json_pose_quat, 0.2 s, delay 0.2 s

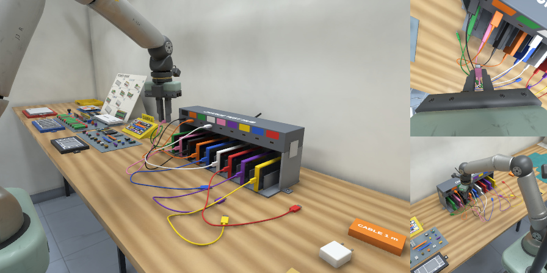R 542 134 163, 4 1 -100, 49 -87 1, 15. Base. Camera 89 -596 344, 63 73 -28, 76 -65 1
{"arm": {"position": [0.542, 0.134, 0.163], "rotation": [0.002, 0.967, 0.253, 0.020], "gripper": 0.015}, "base": [0.000, 0.000, 0.000]}

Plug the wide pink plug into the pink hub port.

{"arm": {"position": [0.574, 0.080, 0.163], "rotation": [0.003, 0.994, 0.103, 0.025], "gripper": 0.000}}
